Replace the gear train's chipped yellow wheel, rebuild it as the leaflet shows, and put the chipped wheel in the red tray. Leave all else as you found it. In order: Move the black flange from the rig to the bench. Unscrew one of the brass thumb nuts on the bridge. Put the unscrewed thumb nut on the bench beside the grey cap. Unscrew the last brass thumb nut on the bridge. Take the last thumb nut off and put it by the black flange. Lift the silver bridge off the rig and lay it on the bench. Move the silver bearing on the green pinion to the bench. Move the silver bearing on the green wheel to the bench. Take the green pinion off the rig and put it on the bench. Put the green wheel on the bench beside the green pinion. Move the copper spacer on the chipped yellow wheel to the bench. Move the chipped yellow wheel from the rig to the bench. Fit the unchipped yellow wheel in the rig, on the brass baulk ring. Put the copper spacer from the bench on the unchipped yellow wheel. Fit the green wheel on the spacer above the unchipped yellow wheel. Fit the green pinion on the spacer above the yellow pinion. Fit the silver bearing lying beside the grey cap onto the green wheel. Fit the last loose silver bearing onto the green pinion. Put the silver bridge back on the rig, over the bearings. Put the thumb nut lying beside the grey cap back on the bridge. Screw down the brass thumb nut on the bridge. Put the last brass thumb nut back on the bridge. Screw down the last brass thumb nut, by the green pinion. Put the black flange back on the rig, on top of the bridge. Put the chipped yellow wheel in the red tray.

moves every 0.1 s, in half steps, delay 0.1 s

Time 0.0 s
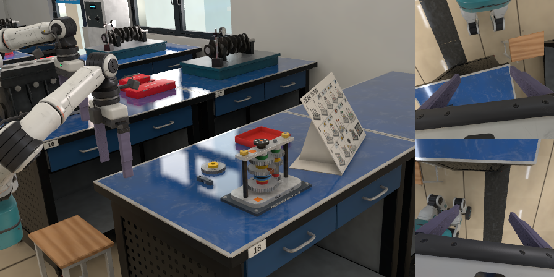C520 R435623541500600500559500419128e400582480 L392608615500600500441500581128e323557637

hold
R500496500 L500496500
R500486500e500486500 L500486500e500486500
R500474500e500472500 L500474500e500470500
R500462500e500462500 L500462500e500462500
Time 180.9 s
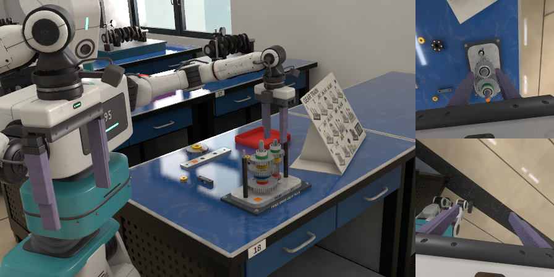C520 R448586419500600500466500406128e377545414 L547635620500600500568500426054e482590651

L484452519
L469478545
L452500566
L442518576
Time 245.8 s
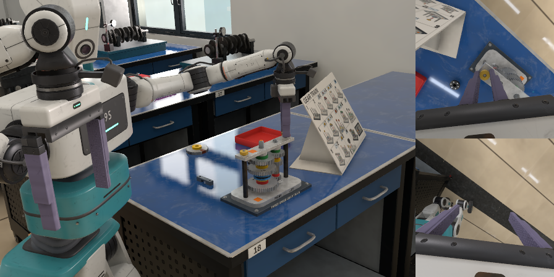C520 R447586420500600500466500406128e377545414 L556638629500600500476500403024e487592647

L498506498500618500500
L498506498500618500500
L498504498500620502500
L498504498500620502500
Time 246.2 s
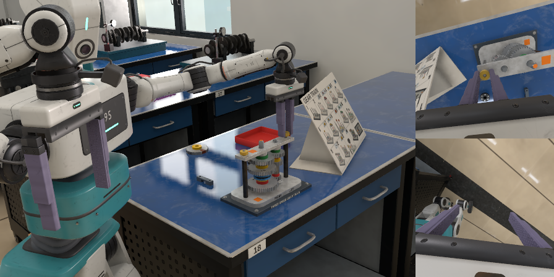C520 R447586420500600500466500406128e377545414 L556638629501600500409500457024e486592647

L498504498500618500500
L498506498500618500500
L498506498502618500500
L498506498502618500500
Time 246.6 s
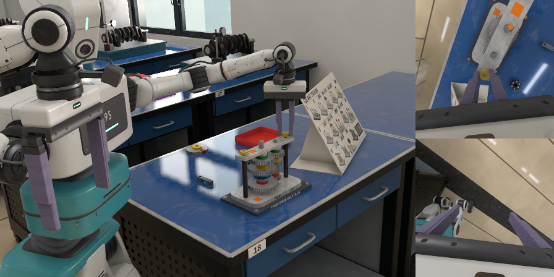C520 R447586419500600500466500406128e377545414 L556639629501600500410500544024e486592647

L498506498500620502500
L498506498500620502500
L498506498500610502511
L498506498502566502500
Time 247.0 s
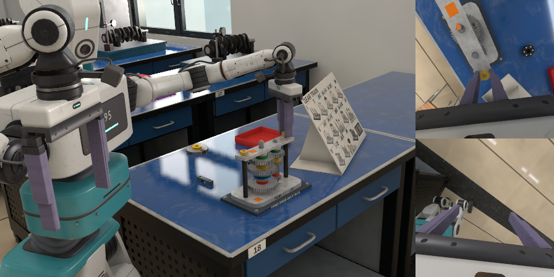C520 R447586419500600500466500406128e377545414 L556639629501600500478500598024e486591647

L498506498502514502500
L498504498500454502500e500492502
L500500500500406500500
L500498502500386498500
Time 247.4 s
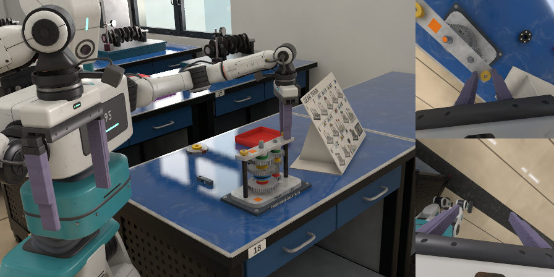C520 R448586419500600500466500406128e377545414 L556639628500600500471500596035e486590647

L500500500500384500500
L502498500500384500500
L500500498500382500500
L500500500500382500500
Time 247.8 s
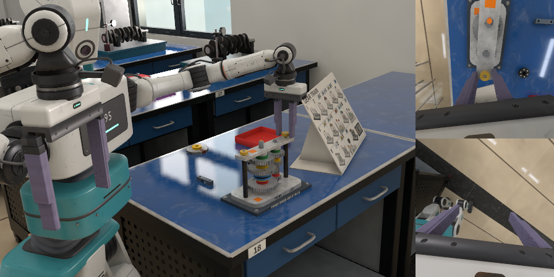C520 R448586419500600500466500406128e377545414 L556639628500600500407500538035e486591647

L500500502500384500500
L500500502500384500500
L500500500500384498500
L500498500500384498500
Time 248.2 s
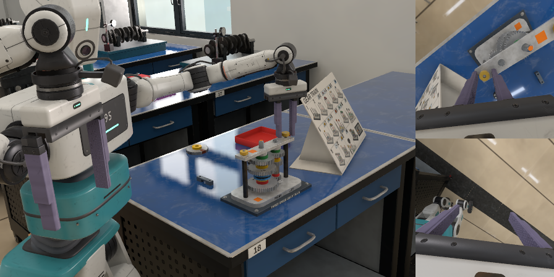C520 R448586419500600500466500406128e377545414 L556639628500600500413500451035e487592647

L500500500500382500500
L500500500500382500500
L500500500500384500500
L500500500500384500500
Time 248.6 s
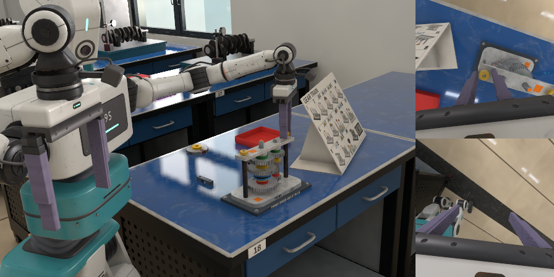C520 R448586419500600500466500406128e377545414 L556639628500600500484500401035e487592647

L500500500500384500500
L500500500500384500500
L500500500500384500500
L500500500500384500500
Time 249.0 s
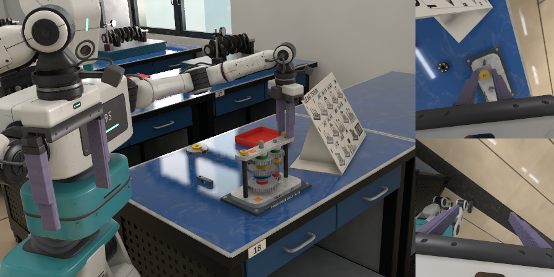C520 R448586419500600500466500406128e377545414 L556639628500600500567500425035e487593647

L500498498500384500500
L500500498502384500500
L500500500502382500500e500496500
L500500500500382500500
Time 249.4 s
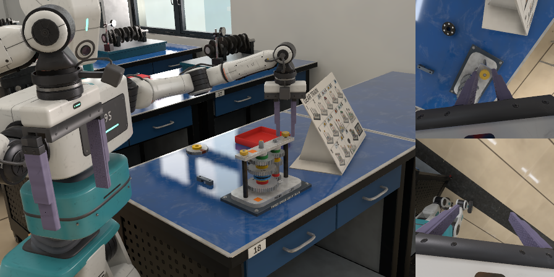C520 R448586419500600500466500406128e377545414 L556639628500600500600500494035e487594646

L500498502500392500478
L500500500500434500500
L500500500500478500500
hold
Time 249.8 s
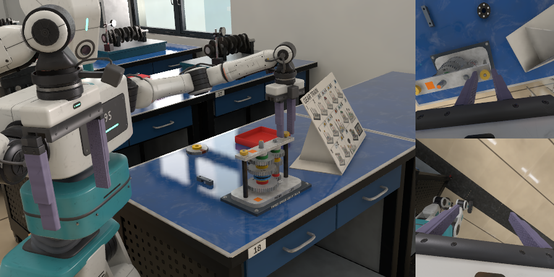C520 R448586419500600500466500406128e377545414 L557639628500600500577499563024e487593647

L498500500
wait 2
L498500500500550500500
L498500500500600500500
L498500500500616500500
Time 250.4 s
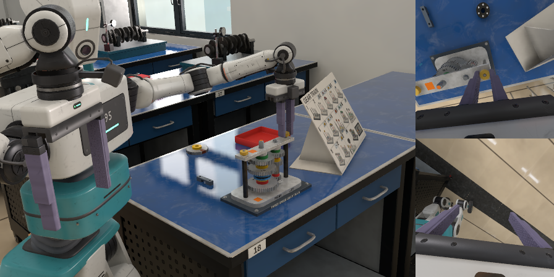C520 R448586419500600500466500406128e377545414 L556639628500600500591500542024e487593647

L498500500500618500500
L498500500500618502500
L500500500500616500500
L500500500500616500500
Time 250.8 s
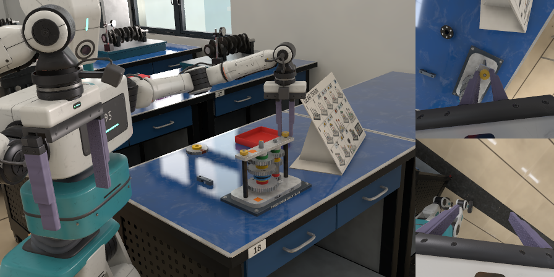C520 R448586420500600500466500406128e377545414 L556639628500600500589500455024e487593647

L500500500500618500500
L500500498500618500500
L500500498500616500500
L500500498500616500500
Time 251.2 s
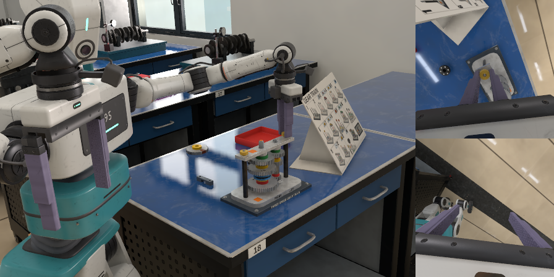C520 R448586420500600500466500406128e377545414 L556639628500600500521500402024e487592647

L500500498500618500500
L500500498500618500500
L501500496500618500500
L501500496500618500500
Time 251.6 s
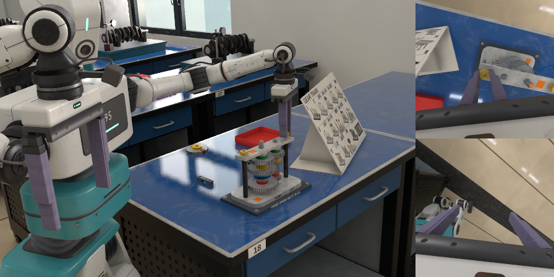C520 R448586420500600500466500406128e377545414 L556639629500600500436500423024e486592647

L501500496500618500500
L501500496500618500500
L499500496498618500500
L499500496498616502500
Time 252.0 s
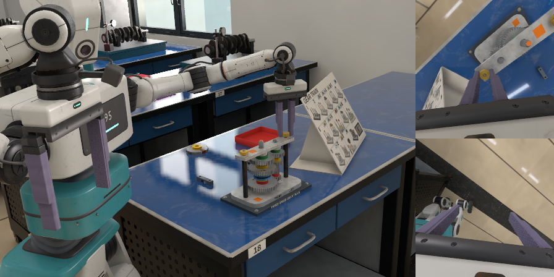C520 R448586420500600500466500406128e377545414 L556639629500600501400500502024e486592647

L499500496500616502500
L499500496500618500500
L497500495500618502500e498494502
L497500495500618502500
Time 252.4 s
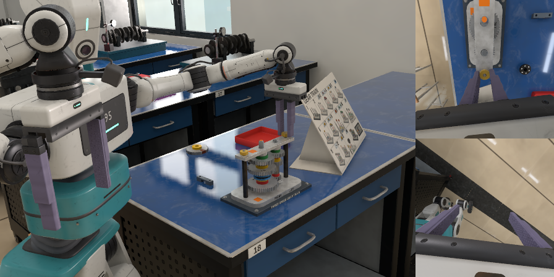C520 R448586420500600500466500406128e377545414 L557639629501600500430500572024e486592647

L497500495500610502512
L496500497500566502500
L496500497500512502500
L498500498500450500500
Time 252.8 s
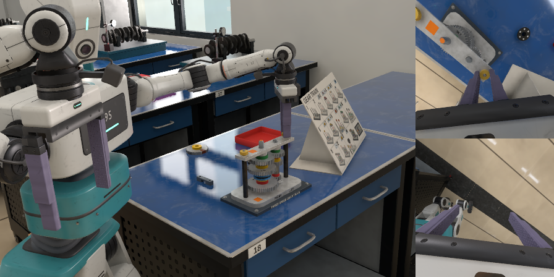C520 R448586420500600500466500406128e377545414 L556639628500600500496500600036e486591647

L500500500500404500500
L500502502500386500500
L500502500500384500500
L500500500500384500500
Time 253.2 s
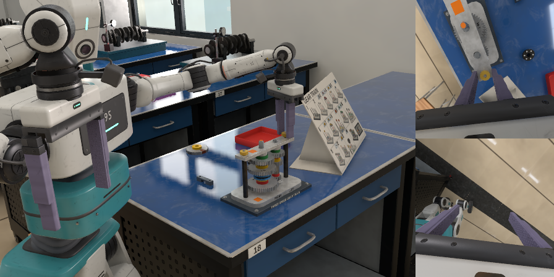C520 R448586419500600500466500406128e377545414 L556639628500600500432500574036e486591647

L500500500500384500500
L500500500500384500500
L500500500500382500500
L500500500500382500500e498498502
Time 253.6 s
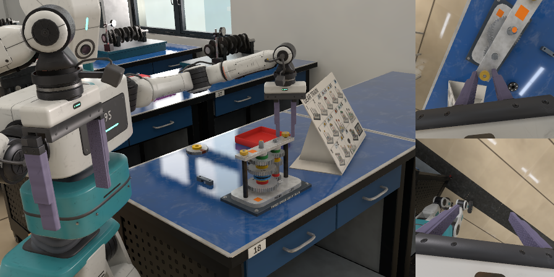C520 R448586419500600500466500406128e377545414 L556639628500600501400500494036e487592647

L500500500500384500500
L500498500498384500500
L500500500500384500500
L500500500500384500500
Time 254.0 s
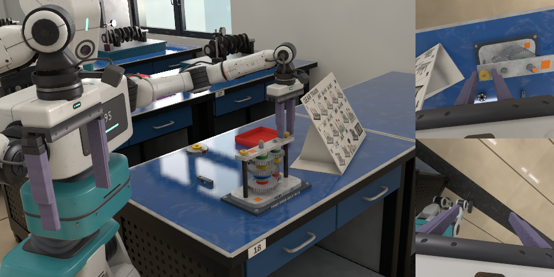C520 R448586419500600500466500406128e377545414 L556639628500600500434500425036e487592647

L500500498500384498500
L500500500500382498500
L500500502500382500500
L500500500500384500500
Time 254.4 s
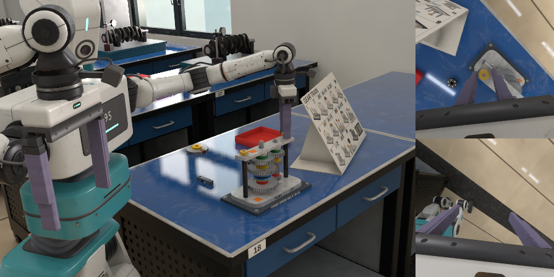C520 R448586419500600500466500406128e377545414 L556639628500600500517500401036e486593647

L500500500500384500500
L500500500500384500500
L500500500500384500500
L500500500500384500500e504494499
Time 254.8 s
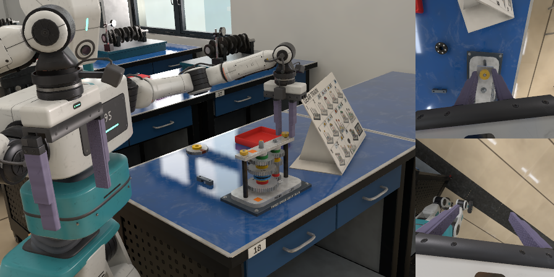C520 R448586419500600500466500406128e377545414 L556639628500600500588500452036e487593647

L500500500500384500500
L500500500500382500500
L500500500500392500477
L500500500500434500500
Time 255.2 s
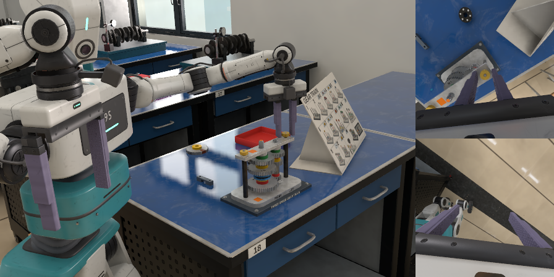C520 R448586419500600500466500406128e377545414 L556639628500600500588499548036e487593647

L500500500500476500500
hold
L498500498
hold
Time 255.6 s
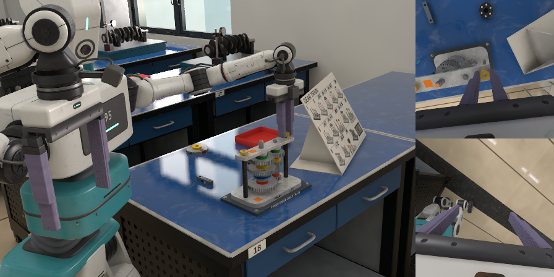C520 R448586420500600500466500406128e377545414 L556639628500600501577499564024e487593647

hold
hold
L498500498500552502500
L498500498500602502500
L498500498500616502500
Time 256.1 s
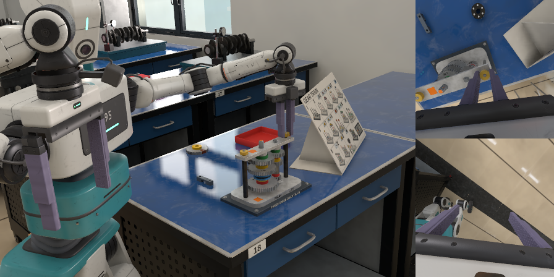C520 R448586420500600500466500406128e377545414 L556639628500600501595500532024e487593647

L498500498500618502500
L498500498500620502500
L498500498498620502500
L498500498498618502500
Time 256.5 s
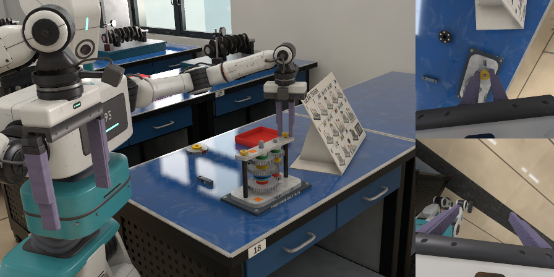C520 R448586420500600500466500406128e377545414 L556639628500600500584500446024e487593647

L498500498500618500500
L498500498500620500500
L498500498500620502500
L498500498500618502500
